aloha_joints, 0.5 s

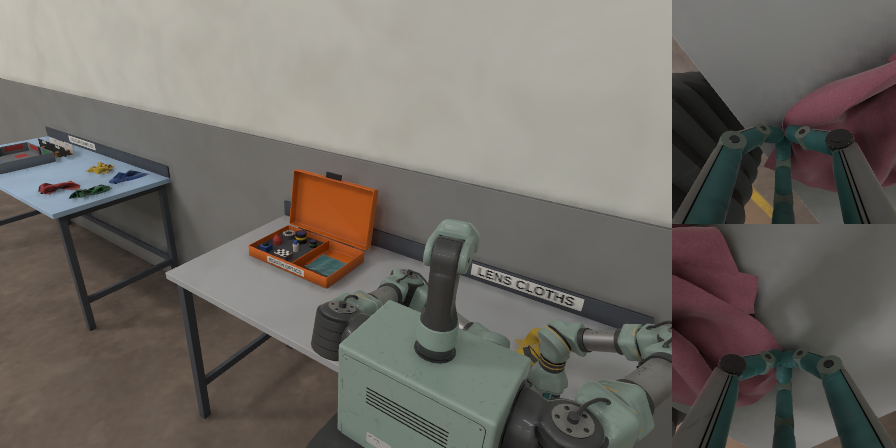R joints 96 27 -122 104 -113 70 -53, 476 -136 13, 3 0 -100, 35 -94 1, 0, tips 0 -9 144, 4 1 142, -6 4 144. L joints 75 10 -99 118 -141 106 77, 328 -12 12, -1 3 -100, 100 3 -1, 1, tips 0 10 143, 7 -5 143, -6 -4 142. Torso joints 369. Base. Camera -547 -220 966, 72 54 -43, 60 -80 1
[1.314, 0.182, -1.731, 2.058, -2.462, 1.855, 1.343, 0.01, 0.000, 0.010, 0.143, 0.007, -0.005, 0.143, -0.006, -0.004, 0.142, 1.676, 0.471, -2.137, 1.814, -1.978, 1.223, -0.925, 0.00, 0.000, -0.009, 0.144, 0.004, 0.001, 0.142, -0.006, 0.004, 0.144, 0.369, 0.000, 0.000, 0.000]

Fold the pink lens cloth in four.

[1.332, 0.186, -1.717, 2.065, -2.441, 1.865, 1.335, 0.00, 0.000, 0.000, 0.138, -0.005, 0.003, 0.135, 0.006, 0.004, 0.135, 1.695, 0.471, -2.130, 1.816, -1.960, 1.236, -0.938, 0.00, 0.000, 0.002, 0.139, -0.008, -0.005, 0.134, 0.008, -0.005, 0.134, 0.369, 0.000, 0.000, 0.000]
